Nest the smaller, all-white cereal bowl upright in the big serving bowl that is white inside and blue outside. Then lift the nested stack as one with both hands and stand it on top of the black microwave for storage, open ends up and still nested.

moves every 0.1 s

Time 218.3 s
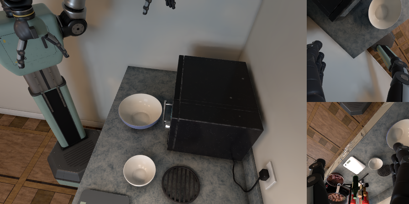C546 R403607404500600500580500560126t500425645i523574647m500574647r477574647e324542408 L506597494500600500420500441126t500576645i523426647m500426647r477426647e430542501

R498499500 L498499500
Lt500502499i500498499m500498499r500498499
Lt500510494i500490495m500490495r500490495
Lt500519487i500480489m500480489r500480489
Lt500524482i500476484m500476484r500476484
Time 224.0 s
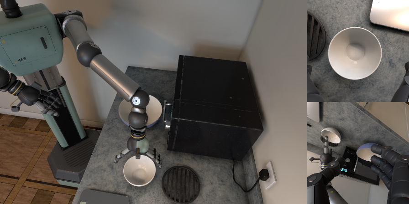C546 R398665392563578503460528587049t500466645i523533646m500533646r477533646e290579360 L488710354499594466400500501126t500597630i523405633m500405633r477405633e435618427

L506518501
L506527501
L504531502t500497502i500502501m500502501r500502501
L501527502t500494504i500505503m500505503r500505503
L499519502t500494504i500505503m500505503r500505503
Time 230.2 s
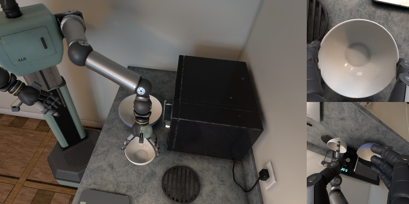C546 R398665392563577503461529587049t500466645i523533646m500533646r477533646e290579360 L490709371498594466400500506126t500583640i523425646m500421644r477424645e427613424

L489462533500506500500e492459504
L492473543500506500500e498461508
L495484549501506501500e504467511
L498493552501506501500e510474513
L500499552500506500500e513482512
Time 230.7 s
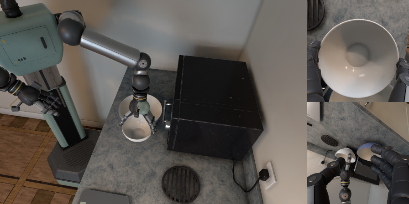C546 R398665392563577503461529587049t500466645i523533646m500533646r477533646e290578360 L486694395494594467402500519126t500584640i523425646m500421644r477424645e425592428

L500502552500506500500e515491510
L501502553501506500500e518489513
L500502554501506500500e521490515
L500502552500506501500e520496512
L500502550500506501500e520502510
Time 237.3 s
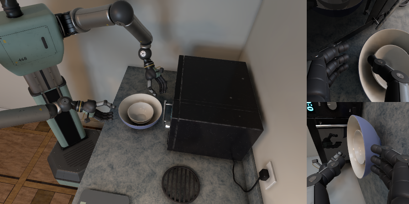C546 R447708427594533510468594489049t500466645i523533646m500533646r477533646e339652361 L511704463536575445425488435036t500528645i523474647m500474647r477474647e466591464

L498498500
hold
hold
hold
R504507503 L495510501t500496500i500503500m500503500r500503500
R510516505 L492521500t500494498i500503499m500503499r500503499
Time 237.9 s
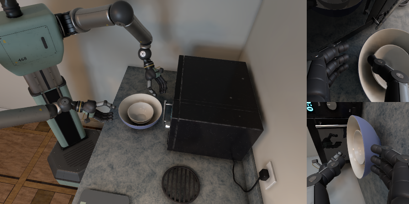C546 R448709427594533509468594489049t500466645i523533646m500533646r477533646e339653362 L510706463536575445425488435035t500528645i523475647m500475647r477474647e466592464

R515521507 L492529499t500499500i500501500m500501500r500501500e510522503
R517522507 L492532498t500497500i500503500m500503500r500503500
R514519506 L494527498t500497500i500504500m500504500r500504500
R510513504 L495520498t500496500i500505500r500505500
R504506502 L496509499t500496500i500505500m500505500r500505500
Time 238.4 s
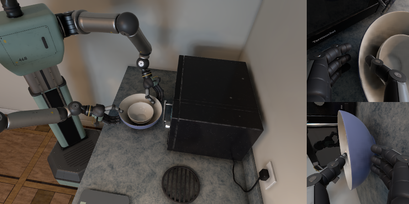C546 R456720430594533510468594489049t500466645i523533646m500533646r477533646e345660369 L507721462536575444425488435026t500523644i523480646m500479646r477479646e471604464

L496502500t500496500r500504500
R497499501499500500500 Lt500498500i500501500m500501500r500501500
Lt500490497i500505499m500504499r500505499
Lt500499500i500501500m500501500r500501500
Rt500501500i500499500m500499500r500499500 Lt500496499i500503499m500503499r500503499
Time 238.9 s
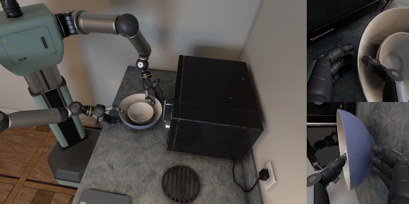C546 R456720431594533509468594488049t500466645i523533646m500533646r477533646e346660370 L507722462536575445425488435014t500516643i523485646m500484646r477484646e471604464

R499499500t500504500i500495500m500495500r500495500 Lt500501502i500501501m500501501r500501501
Lt500498502i500504501m500504501r500504501
Rt500505500i500495500m500495500r500495500
Rt500500501i500500501m500500501r500500501 Lt500496500i500506500m500505500r500505500
Rt500507499i500497500m500497500r500497500 Lt500494500i500506500m500506500r500506500
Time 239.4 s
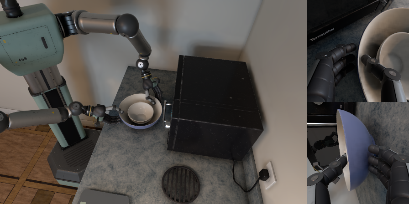C546 R457720431594533509468594488040t500470645i523528647m500528647r477528647e346660370 L507722462536575445425488435009t500515645i523488647m500488647r477488647e471604464

Rt500501500i500499500m500499500r500499500 Lt500494500i500506500m500506500r500506500
Rt500504499i500497499m500497499r500497499 Lt500499500i500506500m500501500r500506500
Rt500510498i500494499m500494499r500494499 Lt500492496i500504498m500506497r500503498
Rt500500501i500499500m500499500r500499500 L499499500t500482490i500508495m500512494r500507495
Rt500498501 Lt500473484i500512493m500517492r500511493
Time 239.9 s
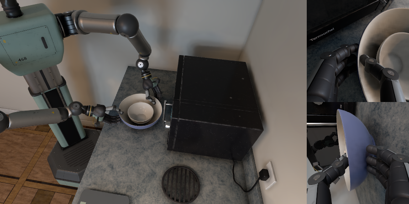C546 R457720431594533509468594488029t500477644i523524646m500524646r477524646e346660370 L507722461536575445425488435005t500511645i523495646m500489647r477496645e471604464

Lt500473484i500513493m500517492r500510495
Rt500501500i500499500m500499500r500499500 Lm500518492
Rt500505500i500496500m500496500r500496500
hold
Rt500505500i500496500m500496500r500496500
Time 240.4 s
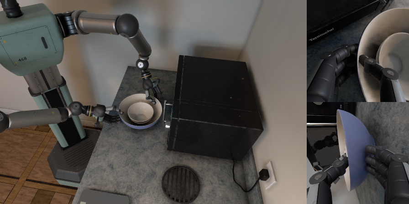C546 R457720431594533509468594488027t500477645i523522646m500522646r477522646e346660370 L507722461536575445425488435003t500510644i523495646m500489647r477500643e471604464

Rt500505500i500496500m500496500r500496500
Rt500505500i500496500m500496500r500496500
Rt500501500i500496500m500496500r500501500
Rt500499500i500496500m500496500
Ri500496500m500501500
Ri500495500
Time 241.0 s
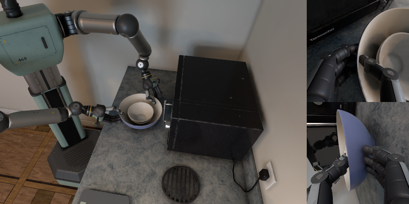C546 R456720431594533509468594488022t500478645i523517647m500518647r477522647e346660370 L507722461536575445425488435003t500510644i523495646m500489647r477500643e471604464

Rt500508497i500498499m500497499r500497499
Rt500518493i500493497m500491497r500491497
Rt500526488i500489495m500486495r500487496
Rt500525488i500488495m500486495r500488496
Rt500526487i500487495m500485495r500486496 Li500512494m500519491
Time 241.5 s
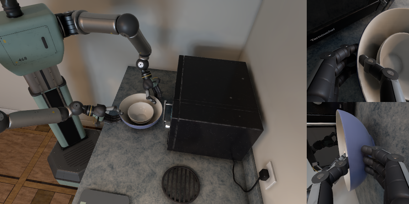C546 R457720431594534509467594488018t500482644i523515645m500517646r477519646e346660370 L507722462536575445425488435003t500510644i523495646m500489647r477499643e471604464

Rt500527486m500484494 L498499500500500500500
hold
Ri500491497
hold
R498498500 L497499500
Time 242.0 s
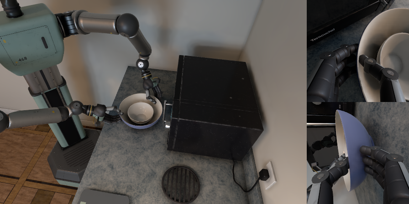C546 R457720431593535509467593487017t500482644i523512644m500517646r477519646e346659370 L507722462536575445426488434003t500510644i523495646m500489647r477499643e471604464

R497492500 L497492500
R496483501 L496484501r500508496
R494472501t500524487m500483493r500486495 L494475502
R490467502 L490470503
R490470502e497488493 L490473503i500511495
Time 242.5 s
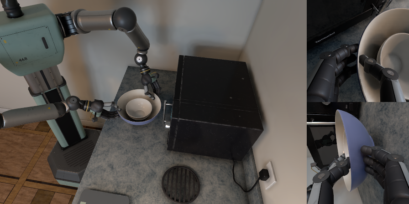C546 R454710431593535509466593487016t500484644i523514645m500518647r477520646e344655366 L504712462536575445426488434003t500510644i523495646m500489647r477499643e468597463

R492477502e499492496 L493480502
R496486501m500482493r500484495e500498499 L497489501
Re500503501
hold
hold
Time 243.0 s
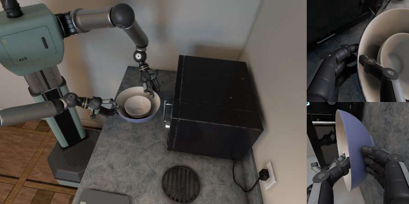C546 R453707431593536509466593487016t500484644i523514645m500518647r477520646e344652364 L503709462536575445425487435003t500510644i523495646m500489647r477500643e466593463

R496488500 L496490501
R494479500 L495480501
R493470500501501496500 L494471500e488477499
R492464500 L493465499e485466506
R492457499t500524488i500490497m500481492r500484494 L492458499e479457509
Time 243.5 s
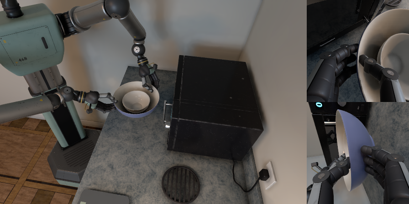C546 R451694431593535508466593487017t500484644i523514645m500518647r477520646e342646361 L501696462536575445425487435003t500510644i523495646m500489647r477500643e462583464

R492451499 L493452500e472458503
R494448498 L495449498500501499500e467464496
R497448497501501497500 L497449496e465468494
R501449495 L502449495t500475486i500510495m500520490r500509495
R506449494501501496500 L506450494
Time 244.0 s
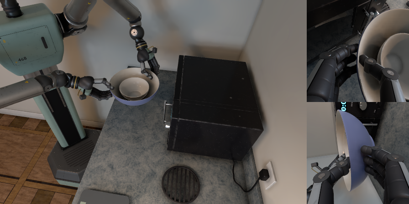C546 R450668429593535508466593488017t500484644i523514645m500518647r477520646e340630357 L501670459536575444425488435003t500510644i523495646m500489647r477500643e444562463

R512451492 L512453492
R517451490e504472500 L517454490499501500500
R522455488 L522457488t500478488i500508497m500518492r500507496
R527460487501501496500 L527462486500501500500t500475486i500510496m500520490r500509495e493495502
R531467486 L532470484e503499504
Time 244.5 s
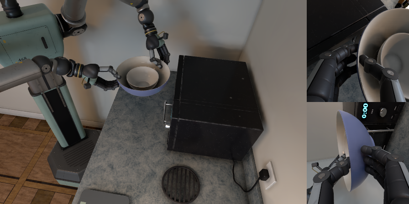C546 R461648424594534507467594488017t500484644i523514645m500518647r477520646e343616358 L512649454535575444424487436003t500510644i523495646m500489647r477500643e433555463

R535472484 L536475483e511503505
R538479484 L538481483e517507505
R540482484501501496500 L540484483e522510507
R540486484 L539489483e526514508
R541489484500501496500 L540491483500501499500e530517510
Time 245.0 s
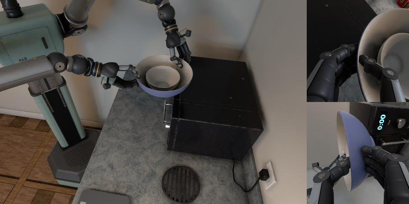C546 R486638413594534507467594489017t500484644i523514645m500518647r477520646e352612365 L537640443534575444424487436003t500510644i523495646m500489647r477500643e442559467

R540492484t500523488i500491498m500480492r500483494 L540494482e533521510
R541494484 L541496482e536527509
R541495484501501496500 L541498482499501500500
R541495484 L541499482
R538495486 L538499483
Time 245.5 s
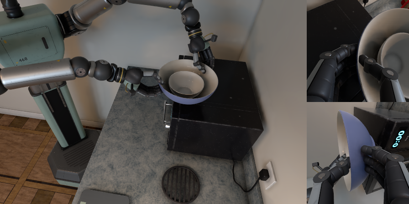C546 R511638403594534506467594489017t500484645i523515645m500518647r477520646e366612377 L562639432533575443423487437003t500510644i523495646m500489647r477500643e460573474

R536496487500501496500 L535500484500501499500
R528502490 L527505487
R519510493 L518512491
R509513496m500479491 L507515496
R501513499 L499514499
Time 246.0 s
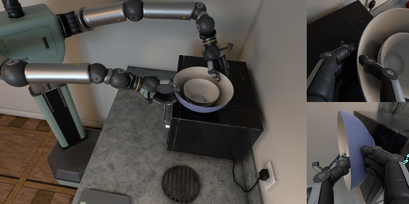C546 R524644399594534505467594489017t500484645i523515645m500518647r477520646e377616393 L576646427533575443423487438003t500510644i523495646m500489647r477500643e476595485

R496510499 L493512499
R494509500 L492511500
R495505501501500497500 L492507501
L494503503
hold
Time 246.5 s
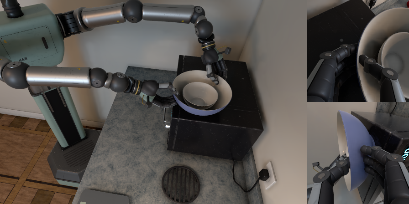C546 R524648399594534504467594489017t500483645i523514645m500518646r477520645e378619393 L576649427534575443423488438003t500510644i523495646m500489647r477500643e476596483

Rt500524487i500493499
R497501500501500499500t500522489i500494499m500483492r500486495 Lt500480489i500509496m500518492
R497501500t500510497i500498500m500493498r500494499 L494500500500500500500t500491496i500504498m500508497r500504498
Rt500501500i500501500m500501500r500501500 Lt500501500i500499500m500500501r500499500
Rt500499500 Lm500499500
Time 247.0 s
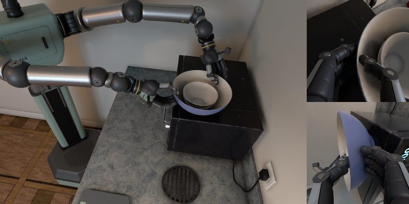C546 R524648399594534504467594489020t500481646i523513645m500518646r477519645e378619394 L576650428534575443423487438006t500511645i523493647m500487648r477498644e476596484

Ri500502500m500502500r500502500 Lt500501500r500499500
Rt500500499r500502500 Li500500499m500500499
Rt500499499i500504501m500503500r500503500 Lt500502500i500498500m500499499r500498500
Rt500494499i500510501m500506500r500507500 Lt500507500i500493500m500495499r500491501
Rt500492499i500514502m500506500r500508501 Lt500512500i500486500m500491499r500485502
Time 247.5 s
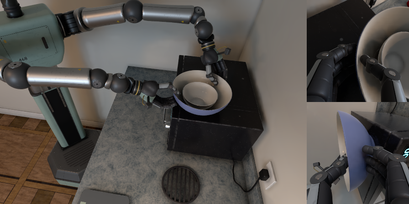C546 R524648399594533505467594490028t500476645i523519645m500523646r477524645e378620394 L576650427534575443423487438013t500515645i523489647m500484647r477493644e476597483

Rt500492499i500511501r500506501 L496499500i500488499r500485502
Rt500496500i500505501r500502501 Lt500506500i500493500m500496500r500490502
Rt500499500 Lr500494501
R496498501t500498500i500502500m500503500r500501500 L495498501t500502500i500498500r500496501
R490494499t500495500i500505500m500507500r500505500 L495493503t500505500i500495500m500496500r500494500
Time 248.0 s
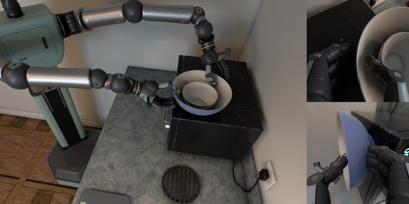C546 R523648399594533505468594490038t500471645i523527646m500527647r477528646e378620393 L576650427534575443423487438027t500523645i523479646m500478646r477480646e476597484

R483487498t500492500i500509500m500510500r500508500 L495485505t500508500i500492500m500493500r500491500
R472480496t500489500i500511500m500511500r500511500 L493476509t500510500i500489500m500490500r500489500e501494510
R462475496i500509500m500509500 L491469513t500509500m500492500r500491500
R453475497t500493500 L486467518
R448478500 L482469525
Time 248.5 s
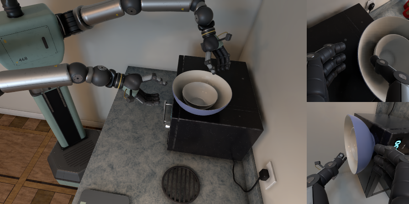C546 R505637397594533504468594490062t500460645i523539646m500539647r477540646e364614375 L573636434534575443423487438048t500534645i523468646m500468647r477468646e474589487

R448480501 L479473528
R451483501 L480477528m500499500
R460486502 L484482523
R472491502 L488488517
R485495501 L494493509
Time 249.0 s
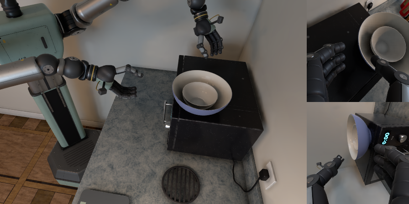C546 R484630398594533505468594490064t500458645i523539646m500540647r477540646e347609361 L565625447534575443423487438050t500535645i523467646m500467647r477467646e467574488

L497498503
hold
hold
hold
hold
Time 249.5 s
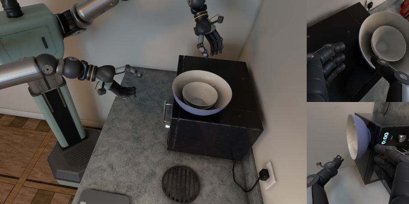C546 R484630397594533505468594490064t500458645i523539646m500540647r477540646e346609361 L566626447533575443422487438050t500535645i523467646m500467647r477467646e466574488

R496498501 L496497500
R496498500 L495498500
R497498500
L497498500
L497498500
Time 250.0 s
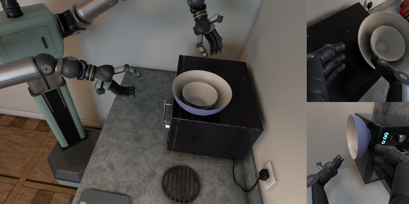C546 R483630397594533505468594490064t500458645i523539646m500540647r477540646e345609361 L565625447533575443422487438050t500535645i523467646m500467647r477467646e466573487

hold
hold
hold
hold
hold
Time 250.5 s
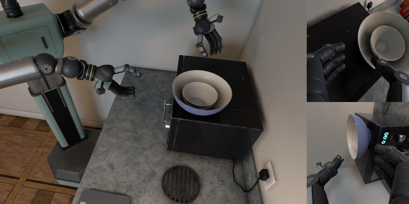C546 R483630397594533505468594490064t500458645i523539646m500540647r477540646e345609361 L565625447533575443422487438050t500535645i523467646m500467647r477467646e466573487

hold
hold
hold
hold
hold
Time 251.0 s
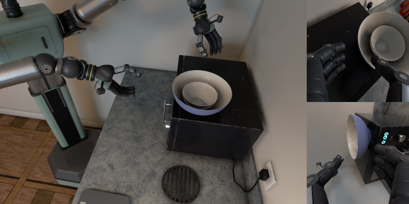C546 R483630397594533505468594490064t500458645i523539646m500540647r477540646e345609361 L565625447533575443422487438050t500535645i523467646m500467647r477467646e466573487

done
